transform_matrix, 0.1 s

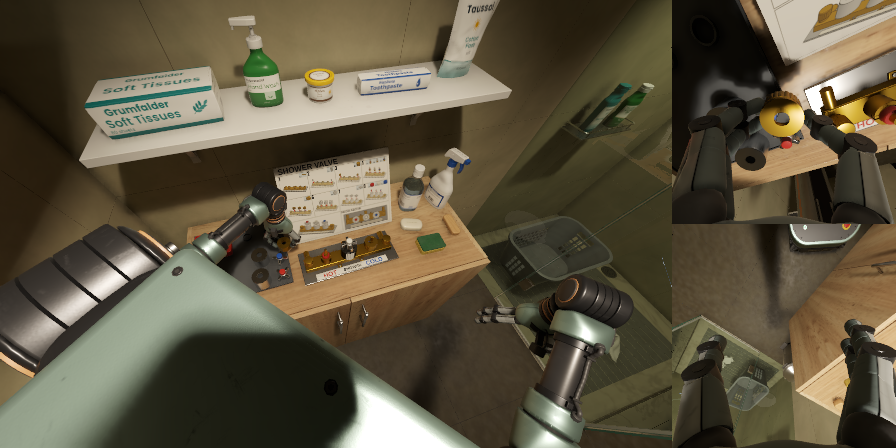R 461 -256 1013, 0 0 -100, 0 100 0, 126, tips 0 -75 146, 12 74 147, -12 74 147. L 396 427 933, 0 0 -100, 37 -93 0, 39, tips 0 28 145, 12 -29 146, -12 -29 146. Base. Head 32 54. Camera 115 41 1661, 50 31 -81, 53 -85 0
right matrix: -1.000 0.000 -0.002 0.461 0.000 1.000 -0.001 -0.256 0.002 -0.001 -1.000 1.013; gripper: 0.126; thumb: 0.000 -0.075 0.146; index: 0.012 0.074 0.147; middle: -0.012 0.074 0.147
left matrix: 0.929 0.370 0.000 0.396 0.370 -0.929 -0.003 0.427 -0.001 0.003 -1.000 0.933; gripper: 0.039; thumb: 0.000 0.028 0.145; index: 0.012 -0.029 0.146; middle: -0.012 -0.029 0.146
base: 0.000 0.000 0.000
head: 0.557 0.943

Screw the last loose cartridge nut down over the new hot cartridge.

right matrix: -1.000 0.000 -0.001 0.461 0.000 1.000 0.000 -0.257 0.001 0.000 -1.000 1.013
left matrix: 0.908 0.418 -0.001 0.402 0.418 -0.908 -0.003 0.381 -0.002 0.003 -1.000 0.952; gripper: 0.025; thumb: 0.000 0.006 0.137; index: 0.012 -0.012 0.141; middle: -0.012 -0.011 0.142
